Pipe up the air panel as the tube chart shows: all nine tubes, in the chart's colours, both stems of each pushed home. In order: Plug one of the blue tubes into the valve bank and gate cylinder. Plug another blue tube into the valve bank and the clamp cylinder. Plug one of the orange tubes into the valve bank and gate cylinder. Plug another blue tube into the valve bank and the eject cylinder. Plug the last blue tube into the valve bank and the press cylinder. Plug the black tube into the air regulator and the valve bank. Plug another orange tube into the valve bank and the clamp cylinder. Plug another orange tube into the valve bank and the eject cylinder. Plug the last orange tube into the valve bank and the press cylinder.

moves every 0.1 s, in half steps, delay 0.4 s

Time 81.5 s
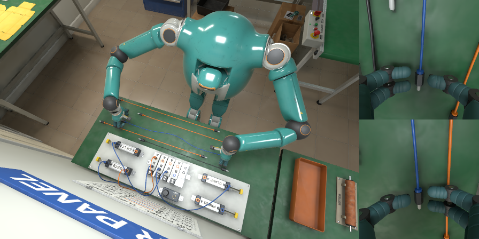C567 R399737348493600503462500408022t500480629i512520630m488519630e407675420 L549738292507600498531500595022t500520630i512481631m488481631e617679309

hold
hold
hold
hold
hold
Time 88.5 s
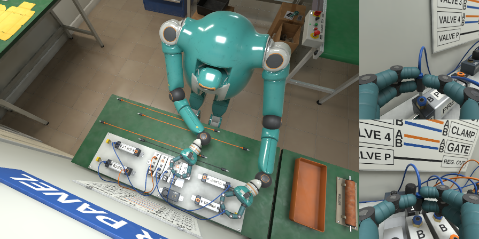C567 R478716265434507425425482564005t500488630i512509630m488511631e484711376 L537716226418506444445514582005t500513630i512492630m488490631e607709330

R500508500 L498508501
R500510500 L500508500
R500510500m500493497 L500510500
Rt500507496i500496498
Ri500495497m500492496 Lt500493496i500504498
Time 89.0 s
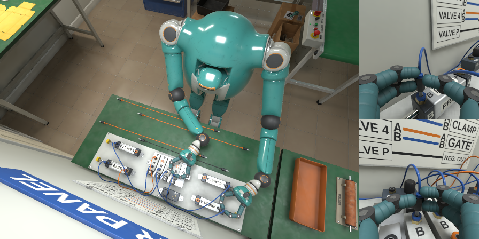C567 R477719265434506425425482564005t500488630i512509630m488511631e484711376 L536718226418505444445514582005t500513630i512492630m488490631e606709330

Rt500508495 Lt500492495i500505497m500508496
Rm500491496 Lt500491495
Rt500510494i500493496m500490495 Lt500490494i500507496m500510495
R498508501t500516489i500489493m500485491 L502506499t500484489i500511493m500515491
R498510501t500518487i500486492m500483490 L502508499t500481486i500514491m500517489
R498514501t500519486i500486491 L502516499
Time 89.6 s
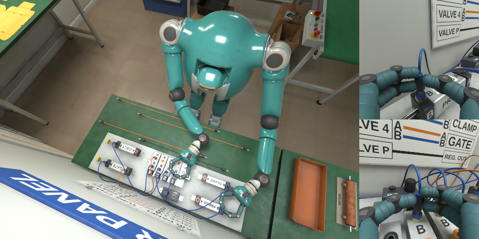C567 R478719265434506425425482564005t500488630i512509630m488511631e484711376 L536719226418505444445514582005t500513630i512492630m488490631e605709330

R498520501m500482489 L502520499
R498528501 L502528499t500481486i500513492m500518490
R498534501 L502534499
R497534499 L502538499503500497500
R497534499 L502534499
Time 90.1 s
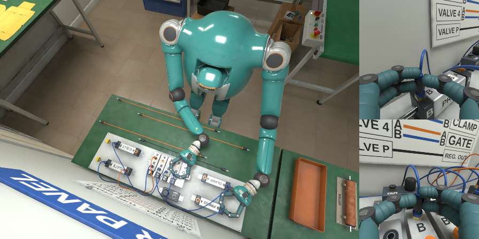C567 R478720265434506425425483564004t500488630i512508630m488511631e484711376 L536720226417505444445515582004t500512630i512494630m488490631e604709330

hold
L502532499
R496524500 L502522499
R496512500 L502512499
R496506500 L502504499
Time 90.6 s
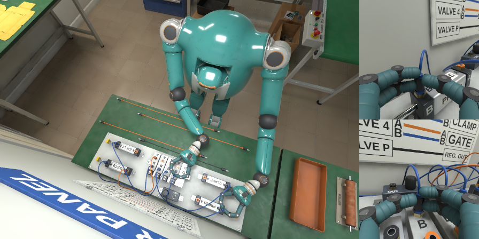C567 R478721265434504425425483564004t500489630i512508630m488511632e485710375 L536721226417504444445515582004t500512630i512493630m488489632e603709330

R496500500 L502500499
L502498499
Lt500480485i500514491m500519488
hold
hold
